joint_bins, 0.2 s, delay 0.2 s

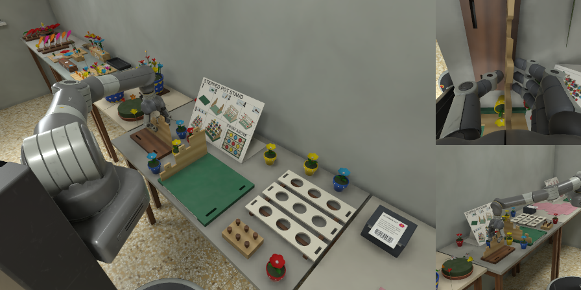R joints -49 96 -76 55 61 86 -1, 736 256 106, 4 -2 -100, 87 -49 5, 19, tips 0 -22 175, 30 20 178, 0 20 178, -30 20 178. Torso joints 927. Base. Camera -200 -419 856, 72 28 -63, 31 -95 -6

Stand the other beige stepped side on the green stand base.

128 128 128 128 128 128 128 14 128 129 128 128 126 128 128 126 128 128 126 128 128 128 128 128
